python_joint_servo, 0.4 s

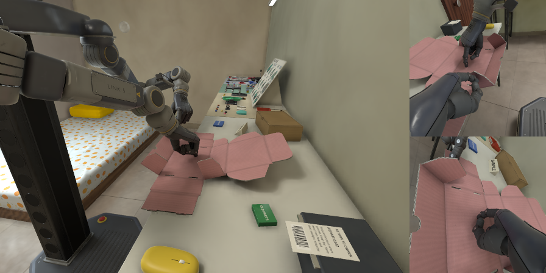R joints 32 90 -111 100 66 -37 25, 476 -35 815, 6 -8 -99, 59 81 -4, 0, tips 33 78 95, 28 110 121, 5 40 64, -10 37 58, -22 37 55. L joints 75 49 -79 108 86 -83 -17, 377 168 852, -29 -25 -93, -65 76 -1, 0, tips 33 -78 95, 28 -109 122, 5 -40 64, -10 -37 59, -22 -37 55. Torso joints 504. Base. Camera 636 -590 1149, -15 91 -39, 99 17 1
right.servo_j([0.563, 1.577, -1.944, 1.742, 1.151, -0.651, 0.437])
right.gripper.move(0.000)
right.move_thumb(0.033, 0.078, 0.095)
right.move_index(0.028, 0.110, 0.121)
right.move_middle(0.005, 0.040, 0.064)
right.move_ring(-0.010, 0.037, 0.058)
right.move_little(-0.022, 0.037, 0.055)
left.servo_j([1.311, 0.862, -1.382, 1.877, 1.501, -1.443, -0.291])
left.gripper.move(0.000)
left.move_thumb(0.033, -0.078, 0.095)
left.move_index(0.028, -0.109, 0.122)
left.move_middle(0.005, -0.040, 0.064)
left.move_ring(-0.010, -0.037, 0.059)
left.move_little(-0.022, -0.037, 0.055)
torso.move(0.504)
base.move(0.000, 0.000, 0.000)

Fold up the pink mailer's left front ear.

right.servo_j([0.537, 1.581, -1.953, 1.724, 1.172, -0.677, 0.431])
right.move_index(0.030, 0.109, 0.122)
right.move_ring(-0.010, 0.038, 0.059)
right.move_little(-0.021, 0.037, 0.055)
left.servo_j([1.152, 0.910, -1.428, 1.933, 1.383, -1.410, -0.157])
left.move_index(0.029, -0.111, 0.121)
